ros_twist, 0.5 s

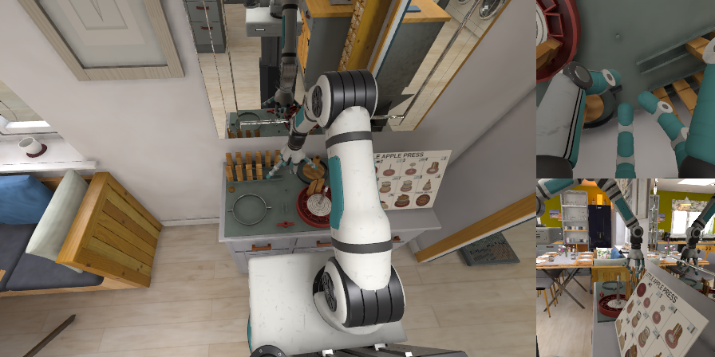R 621 26 178, 0 7 -100, 98 17 1, 28, tips 0 -22 147, 111 -36 131, 13 18 146, -13 18 147, -113 -37 129. Base. Camera 14 180 1017, 55 -5 -83, -9 -100 0

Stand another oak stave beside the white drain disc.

twist: {linear: {x: 0.025, y: 0.060, z: -0.005}, angular: {x: -0.04, y: -0.11, z: 1.83}}
gripper: {position: 0.028}
thumb: {thumb_x: 0.000, thumb_y: 0.000, thumb_z: 0.000}
index: {index_x: 0.000, index_y: 0.000, index_z: 0.000}
middle: {middle_x: 0.000, middle_y: 0.000, middle_z: 0.000}
ring: {ring_x: 0.000, ring_y: 0.000, ring_z: 0.000}
little: {little_x: 0.000, little_y: 0.000, little_z: 0.000}
cmd_vel: {linear: {x: 0.000, y: 0.000}, angular: {z: 0.000}}
